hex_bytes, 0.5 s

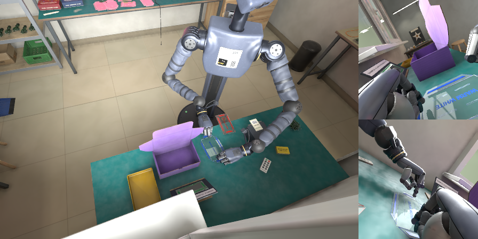R 245 979 517, 20 83 -51, 14 -54 -83, 0, tips 21 44 80, 18 45 123, 6 44 74, -10 41 66, -22 39 60. L 283 979 384, -52 85 2, 79 47 39, 0, tips 22 -44 80, 18 -47 124, 6 -44 74, -10 -40 66, -22 -39 60. Base. Camera 1784, 5 84 54, 100 -6 0

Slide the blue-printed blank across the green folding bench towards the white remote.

7F37928C8800800800FFF8008008008008008008008008008008008008008008007C48778BE800800800FFF800800800800800800800800800800800800800800800800800800
